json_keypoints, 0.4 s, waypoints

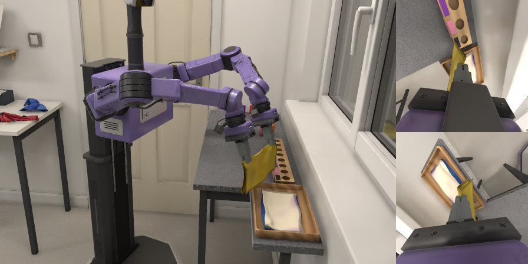R 565 -111 978, 36 -6 -93, -92 16 -37, 2. L 597 77 978, 36 -6 -93, 92 -16 37, 2. Base. Camera 909 -1235 1515, -40 85 -36, 90 43 2
{"right": {"points": [521.5, -103.1, 1089.3, 575.0, -112.4, 981.7, 554.7, -108.8, 973.6]}, "left": {"points": [553.3, 84.7, 1089.2, 607.1, 75.2, 981.7, 586.8, 78.8, 973.6]}, "base": [0.0, 0.0, 0.000]}

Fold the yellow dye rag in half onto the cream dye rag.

{"right": {"points": [570.6, -148.7, 1078.0, 640.8, -146.2, 980.1, 623.2, -146.8, 969.7]}, "left": {"points": [564.5, 44.4, 1078.6, 635.3, 46.7, 981.2, 617.0, 46.0, 970.2]}, "base": [-0.3, 0.0, -0.001]}
